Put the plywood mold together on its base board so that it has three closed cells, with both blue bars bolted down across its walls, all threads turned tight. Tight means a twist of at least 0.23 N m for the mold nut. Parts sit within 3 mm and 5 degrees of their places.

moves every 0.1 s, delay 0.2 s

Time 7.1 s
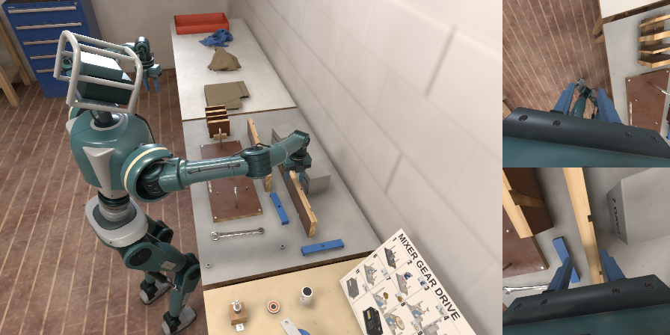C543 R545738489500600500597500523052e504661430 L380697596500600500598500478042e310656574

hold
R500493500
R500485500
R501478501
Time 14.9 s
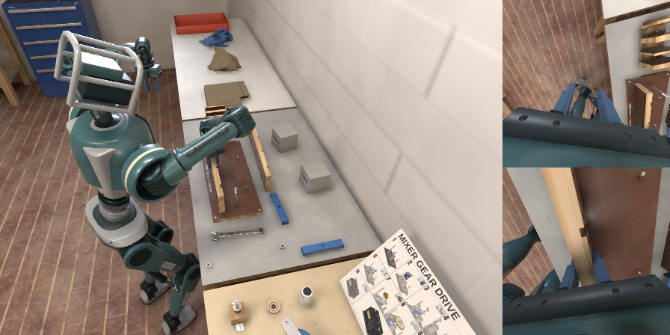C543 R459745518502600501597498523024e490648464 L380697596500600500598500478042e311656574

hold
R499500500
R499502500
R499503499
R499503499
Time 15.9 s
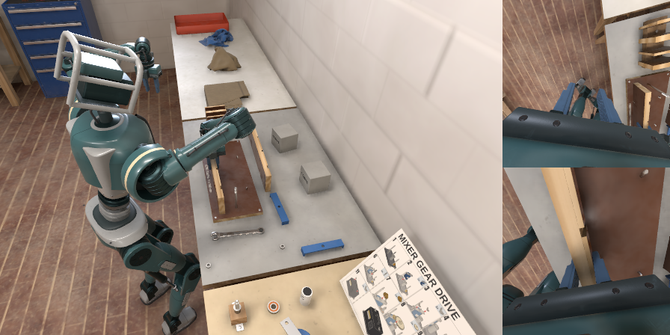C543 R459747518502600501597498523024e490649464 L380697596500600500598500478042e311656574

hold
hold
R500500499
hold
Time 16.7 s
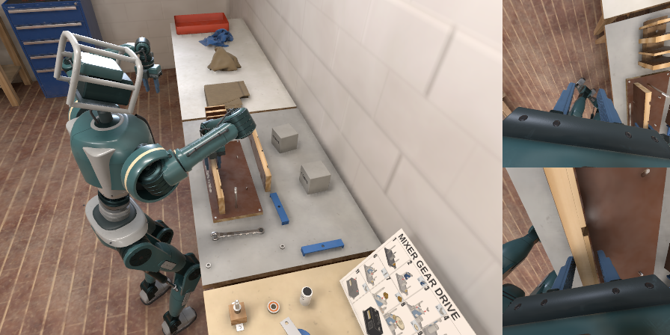C543 R458745518501600501597499523042e490648463 L380697596500600500598500478042e310656574

R501461500499501500500
R503467498499502499500
R508473495500505500500
R515475491500509500500e502485479
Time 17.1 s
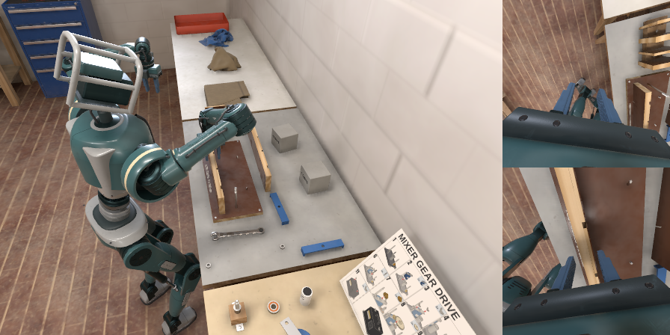C543 R459730517502600500598498521042e490641458 L380697596500600500598500478042e310656574

R524474484500514500500e504484471
R534473477500521500500
R541474470500526500500
R543477466499529500500
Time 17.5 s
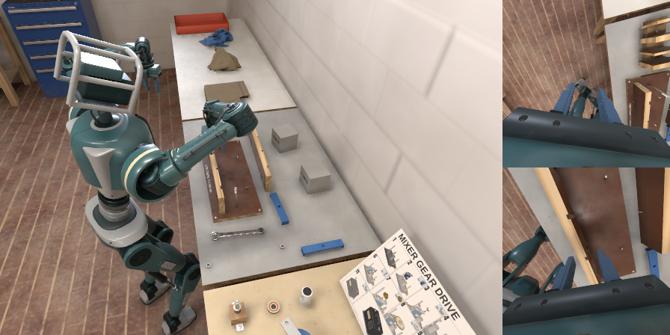C543 R469718511501600501600499500042e493635445 L380696596500600500598500478042e310656574

R538482467499527500500
R531487472500522500500e506507461
R523491479500517500500e505509471
R516495485499512500500
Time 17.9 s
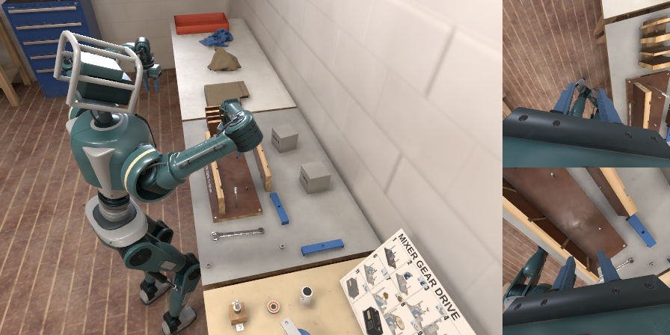C543 R485710497501600501593499462042e496635425 L380697596500600500598500478042e310656574

R511496489499508499500
R509496490499508499500e503509487
R510496488500508500500e504512485
R512496486500509500500
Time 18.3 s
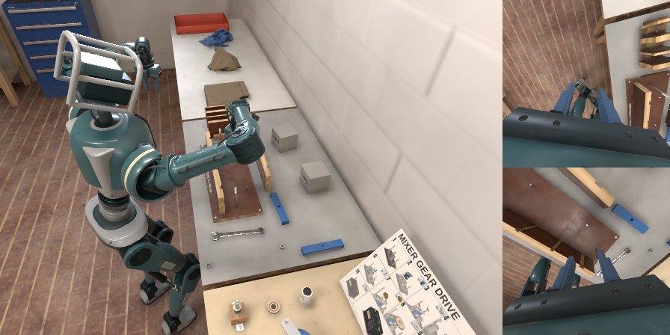C543 R491707492501600500586499448042e497637418 L380697596500600500598500478042e310656574

R512495487500509499500
R511496488500509500500
R510496488500509500500
R509496488500508500500e501509487
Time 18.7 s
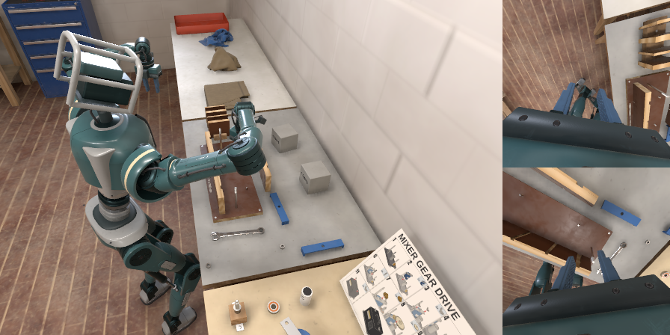C543 R496706486501600500578499437042e497640411 L380697596500600500598500478042e310656574

R512494483500511500500e501514482
R518492475500516500500e497512475
R524489465500522500500
R528486455500528500500
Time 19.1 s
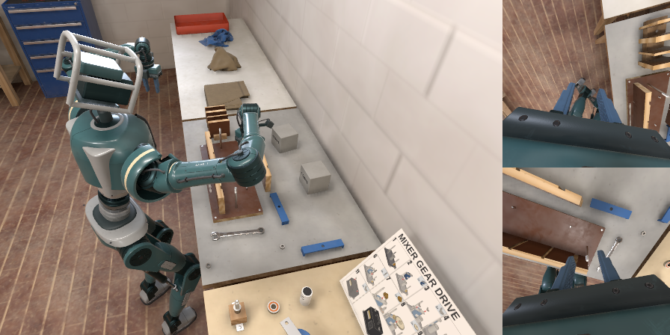C543 R502703478501600501566500424042e496644402 L380697596500600500598500478042e310656574

R528486451499530500500
R525487453499528500500
R519489461499523500500
R512492473499515499500
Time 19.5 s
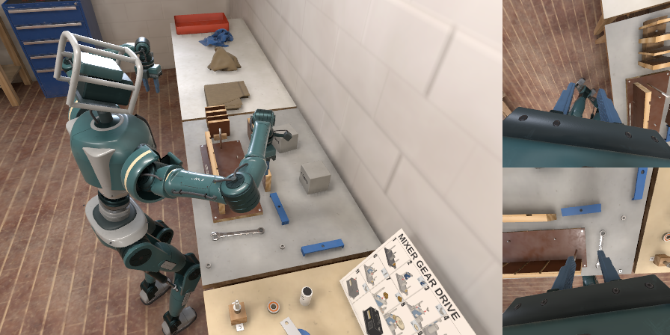C543 R513697458501600501529500404042e492653386 L380696596500600500598500478042e310656574

R507496486499508499500
hold
hold
hold
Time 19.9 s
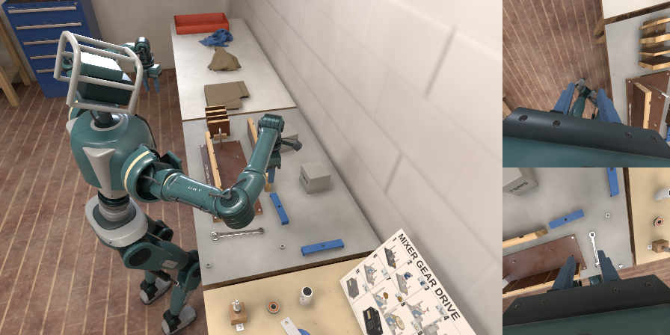C543 R517695450501600500514500401042e490656381 L380697596500600500598500478042e310656574

B501499496
B504495483
B508489466
B512483451
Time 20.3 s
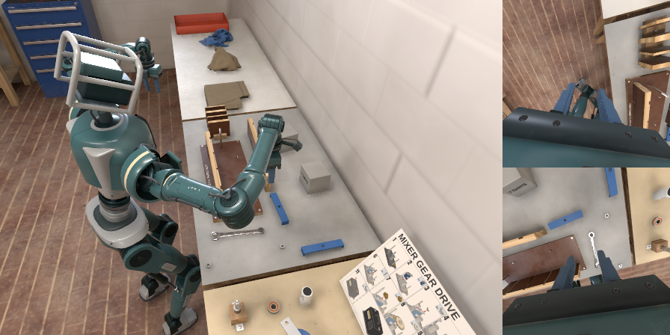C543 R517695448502600499513499401042e489656379 L384697596500600500597500477042e314656575

B515479440
B517478434
B516478435
B514480441
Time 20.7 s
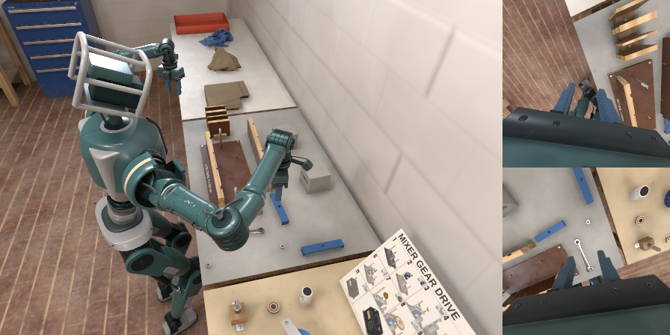C543 R524695422501600499496499400042e484656359 L418697591500600500592500460042e345656582

R499499500 B512484452
B509489467
R499499501500500500500 B504495484
hold
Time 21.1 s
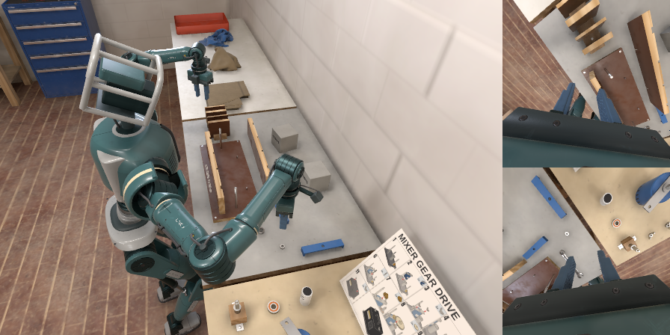C543 R526695399501600500481500402042e478656343 L446696581500600500585501447042e372656584

hold
hold
hold
hold
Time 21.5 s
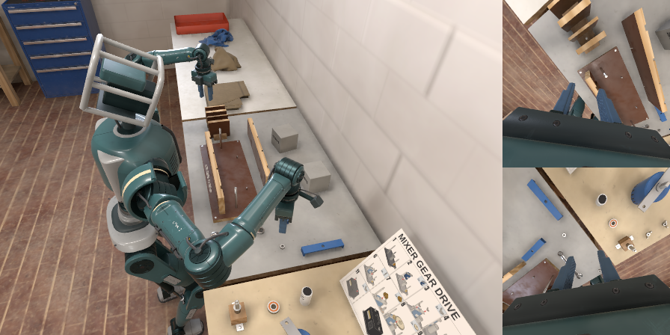C543 R525695398501600500480500402042e477656342 L446697581500600500585500447042e373656584

hold
L506502497500498500510
L514505493500495500500
L527510488500491500500
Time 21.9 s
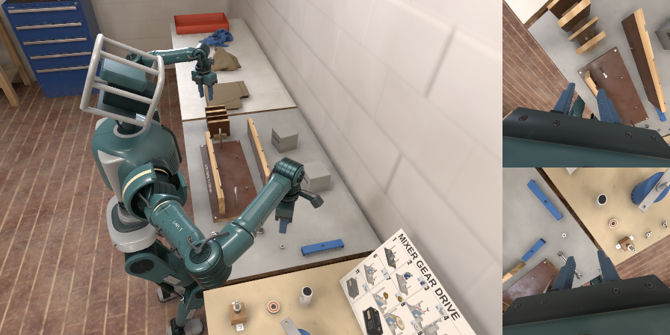C543 R525695398501600500480500402042e477656342 L447697581500600500585500448042e374656584

L538515483500487500500
L546518479500484500500
L550519477499483499500e551489495
L553519476499482499500
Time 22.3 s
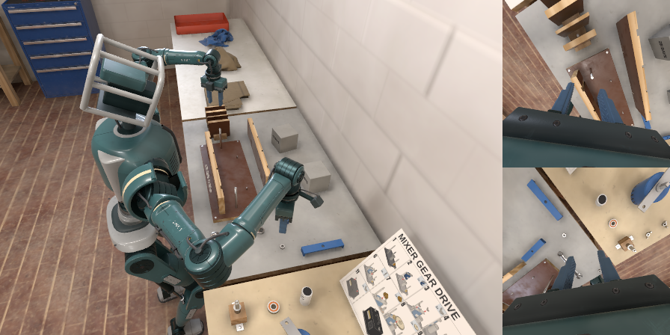C543 R525695398501600499480500402042e477656342 L462703574499600500593501464052e388648583

L552520476499482499500
L552521476500482499500
L551523476500482499500
L550527477500483499500
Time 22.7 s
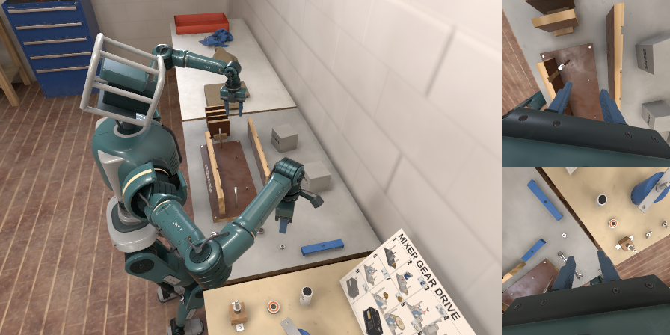C543 R525695398501600499480500402042e477656342 L484711565499600500599501490052e412646578

L546530479500484499500
L537531483500487499500
L527530488500490499500
L517527493500493499500
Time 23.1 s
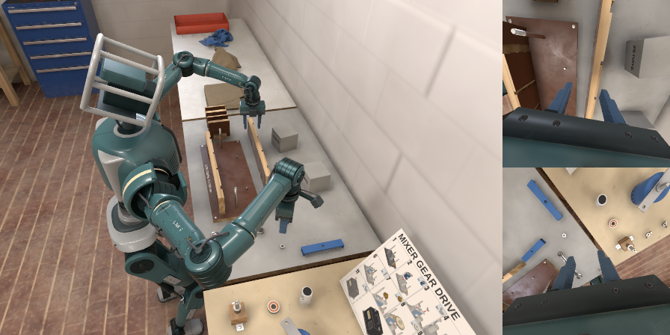C543 R525695398501600499480500402042e477656342 L503723556499600500599501512052e432651569

L510523496
L504519498500499500500
L502516500
L500511500
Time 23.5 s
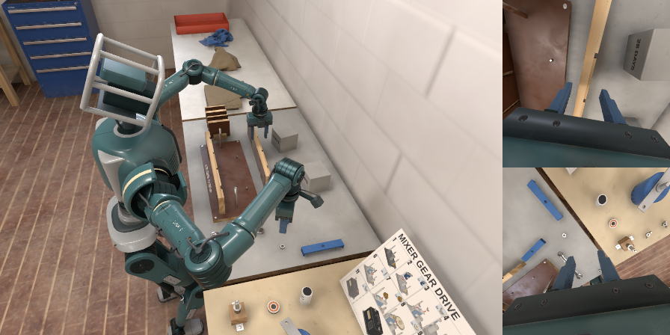C543 R525695398501600499480500402042e477656342 L509734554500600500598500519052e438657566

hold
hold
hold
hold
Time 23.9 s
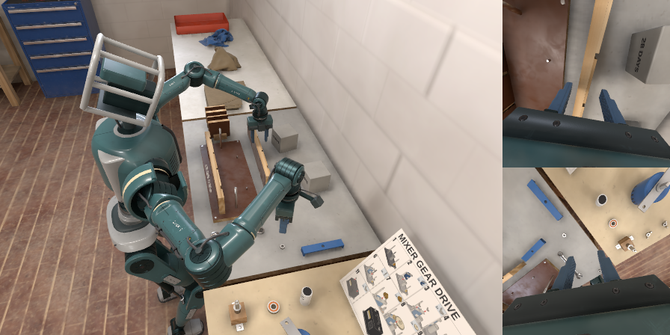C543 R525695398501600500480500402042e477656342 L509737554500600500598500519052e439658566

L498508502
L496516504500499499500
L496526503
L499530501e504511498
L500528500
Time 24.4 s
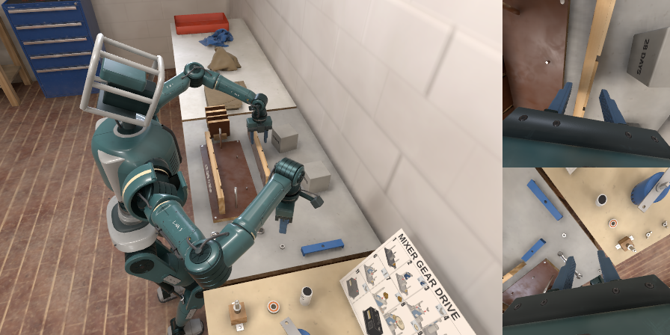C543 R525695398501600500480500402042e477656342 L507741555500600500598499520052e438661567

L500520500
L499511500
L500504500
hold
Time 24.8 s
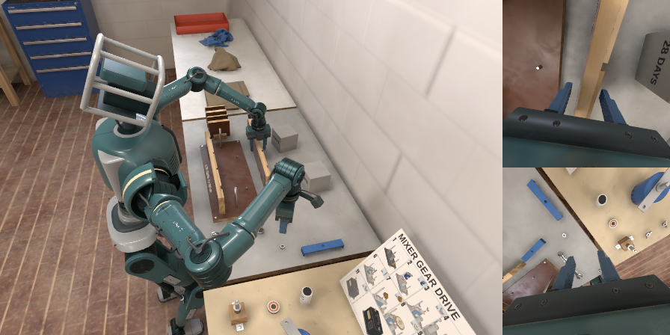C543 R525695398501600500480500402042e477656342 L507752555500600500598500520052e440665566

L500500500499500500460
L500500500499500500460
L500500500500500500460
L500500499500500500462
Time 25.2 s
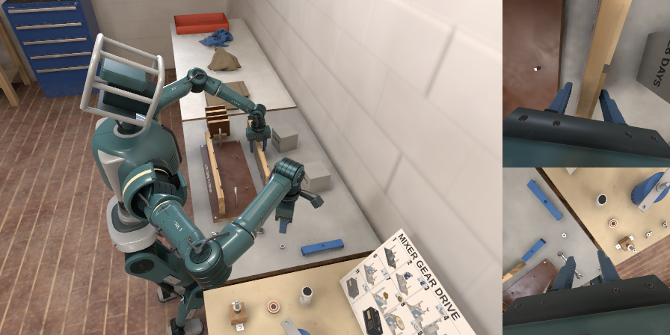C543 R525695398501600500480500402042e477656342 L507752555501600500598500520043e440665566

hold
hold
L500500500
hold
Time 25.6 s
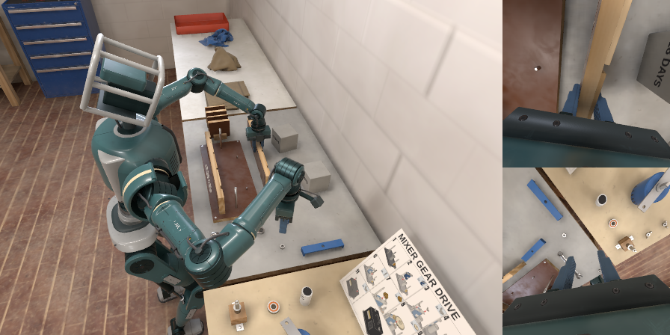C543 R525695398501600500480500402042e477656342 L507752555500600500598500520024e440665566

hold
L500491500
L500482500
L501473500501502499500
L500469498501504500500
L499467497500508500500
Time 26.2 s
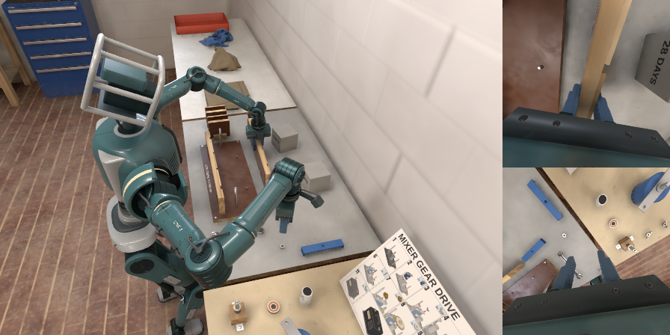C543 R525695398501600499480500402042e477656342 L507747555500600500598500519024e439662567

L497467496500512500500
L495466494500519500500
L494464491500526500500
L493466490500531499500
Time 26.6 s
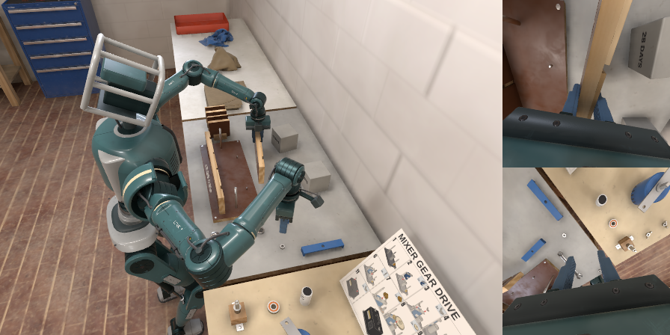C543 R525695398501600499480500402042e477656342 L506734553500600500600500499024e436656568

L493471489501531499500
L493475489501531500500
L493477489501532500500
L493479489500532500500
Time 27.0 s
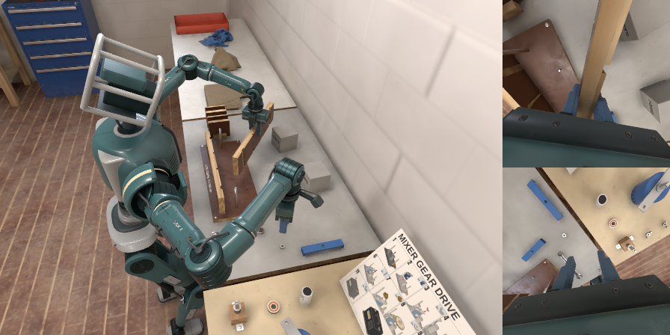C543 R525695398501600499480500402042e477656342 L503721548500600500588500453024e433651569

L493480489500532500500e495491500
L493482489500531500500e496493500
L493483489501531500500e497494500
L493484489501532500500e497494500
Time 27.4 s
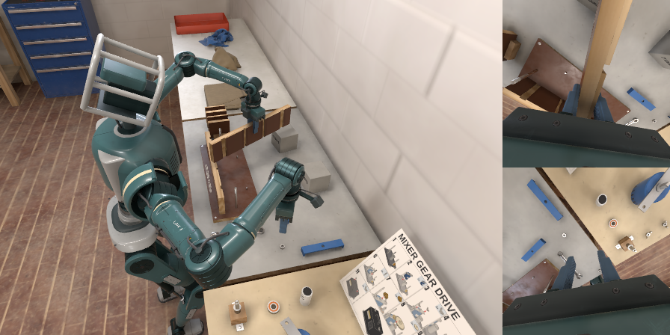C543 R525695398501600499480500402042e477656342 L500713544500600500555500417024e431648569

L493483489500532500500e497495500
L492484489500531500500e497496500
L492484489500532500500e497496500
L493485489500532500500e498496500
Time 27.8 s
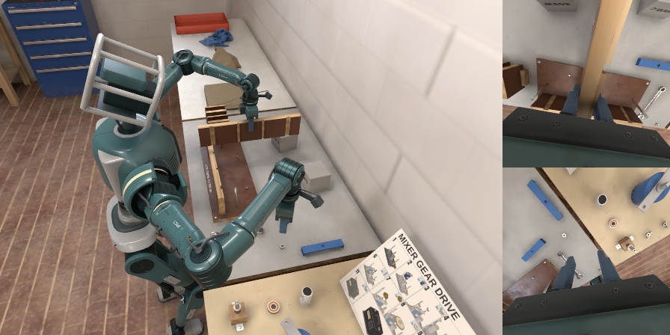C543 R525695398501600499480500402042e477656342 L497707539500600500509500400024e429646570

L493486489500531500500e498496500
L493488489501531500500
L492491489501531500500
L493496489500531500500
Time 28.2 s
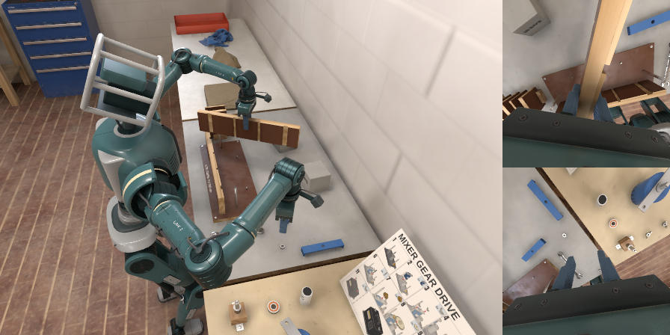C543 R525695398501600499480500402042e477656342 L494702534500600501461501408024e429645570

L493501489500530500500
L494506490500528500500
L494511491500525500500
L494520492500523501500e503508501
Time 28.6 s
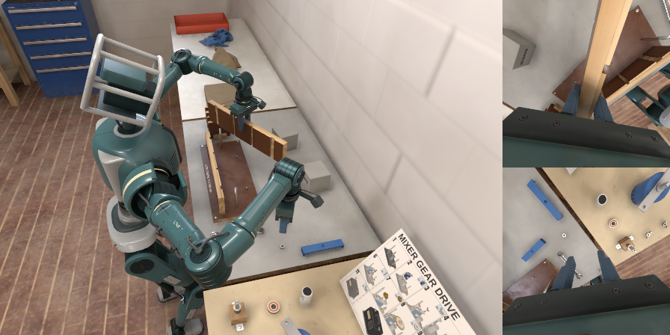C543 R525695398501600499480500402042e477656342 L491703530501600501423501436024e429647570

L495529492500522501500e504511501
L496542493500519500500e506518502
L497552494500516500500e507523502
L497557496500511500500e508526501
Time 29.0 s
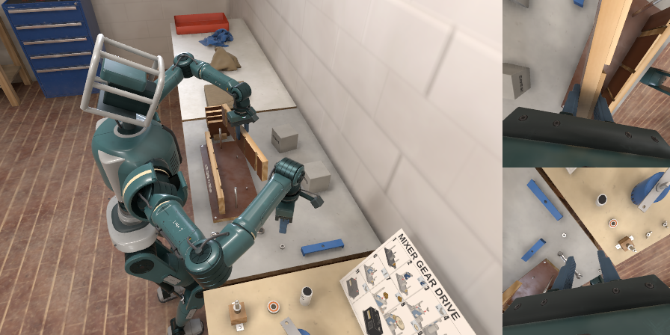C543 R525695398501600500480500402042e477656342 L490716526500600500406500465024e430653571

L498553497500506500500e508524499
L499538498
L499523499
L500509500
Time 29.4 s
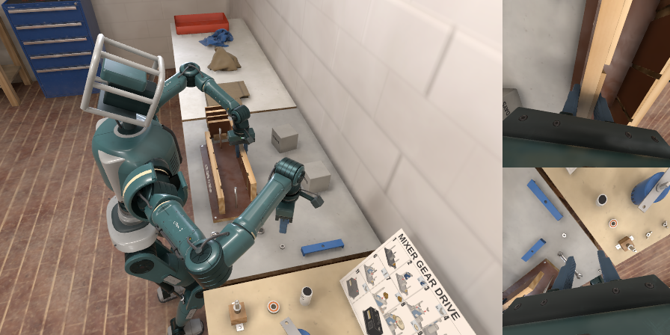C543 R525695398501600499480500402042e477657342 L489739525500600501403500476024e434663571

hold
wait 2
L500498500500501500500
hold
hold
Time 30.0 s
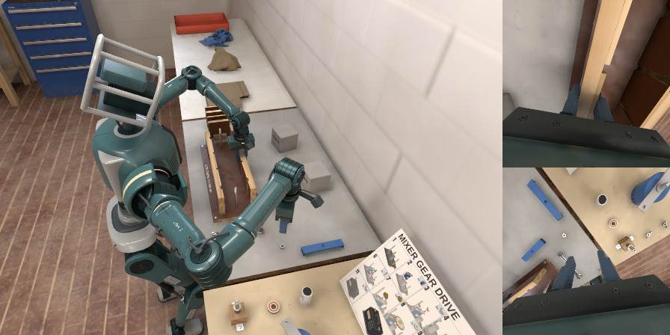C543 R525695398501600500480500402042e477657342 L489742525500600501403500476024e434665571

hold
L498499500501500500500
L497501500501501500500
L498502500
L499503500
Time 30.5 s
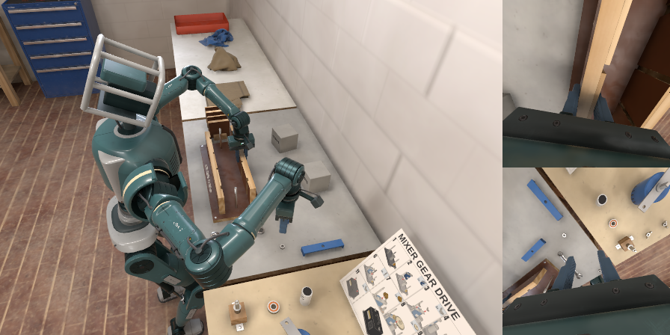C543 R525695398501600499480500402042e477657342 L488743525500600502403500477024e434665571

L499503500
L499503500
L500502500
L500502500
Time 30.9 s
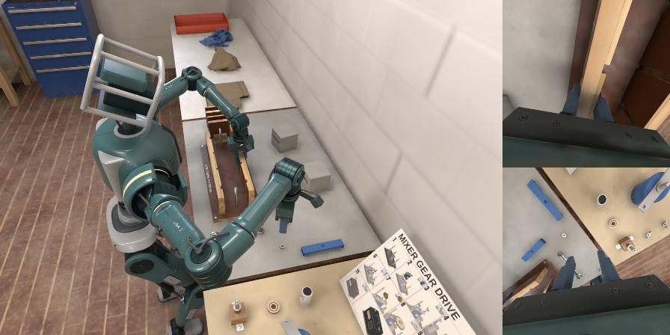C543 R525695398501600500480500402042e477657342 L488745525500600502403500477024e435666571

hold
hold
L499496501
L499493501
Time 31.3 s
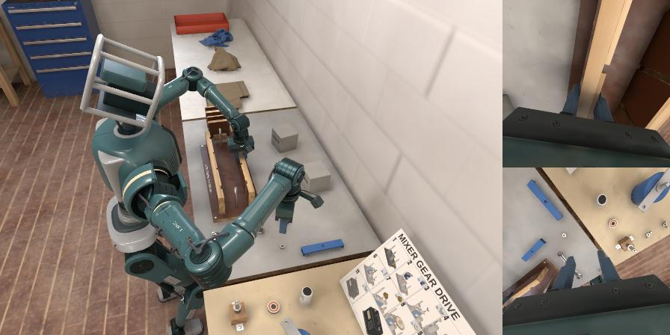C543 R525695398501600500480500402042e477657342 L488745525499600503403500477024e435666570

L500491500
L500491499
hold
hold
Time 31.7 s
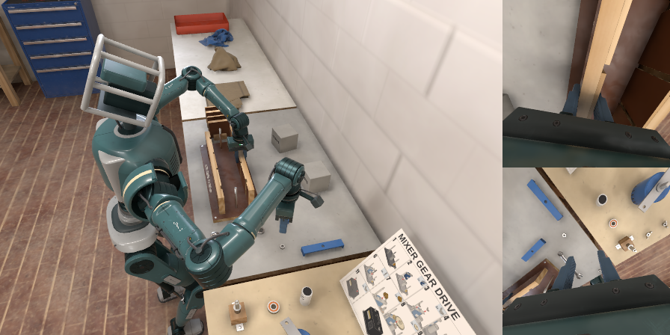C543 R525695398501600499480500402042e477657342 L488743526500600501403500477024e434665571

hold
L500496499
L500496499501499500500
L500498499
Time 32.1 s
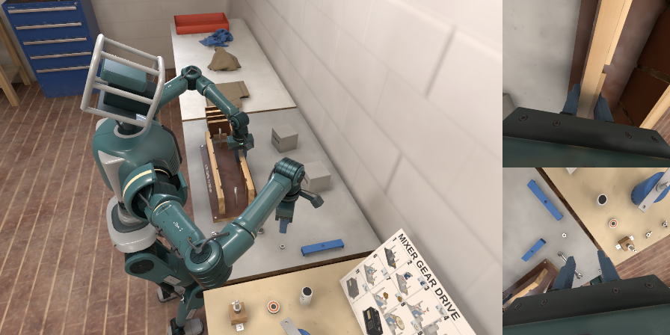C543 R525695398501600499480500402042e477657342 L488743525500600501403500477024e434665571

L500501499
L500503499
L500504500
hold
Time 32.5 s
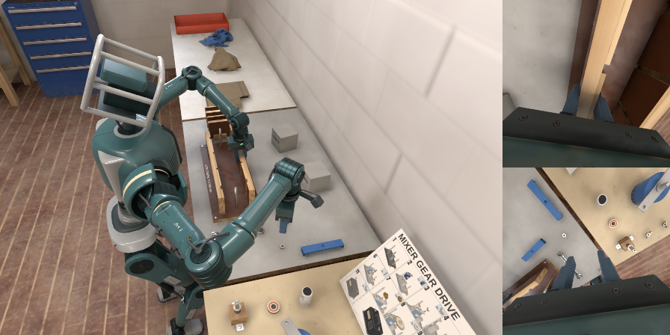C543 R525695398501600499480500402042e477657342 L488744525500600502403500477024e435665571

hold
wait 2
L500500499
L500503499
L499504500
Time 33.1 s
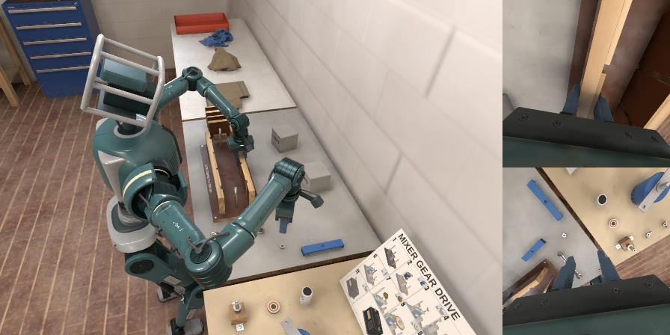C543 R525695398501600499480500402042e477657342 L488745525500600502403500477024e435666571

L499505500
L500504499
hold
hold
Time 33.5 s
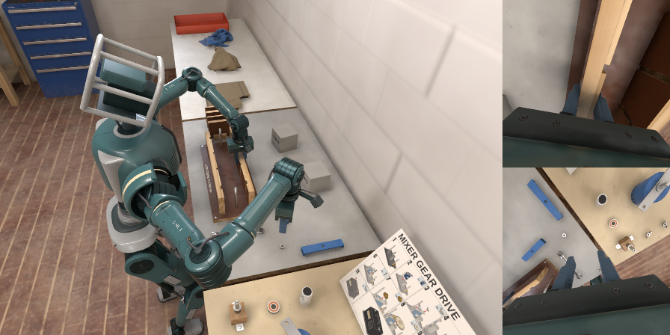C543 R525695398501600499480500402042e477657342 L488747525500600502403500477024e435667570

hold
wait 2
L500500500499500500518
hold
hold
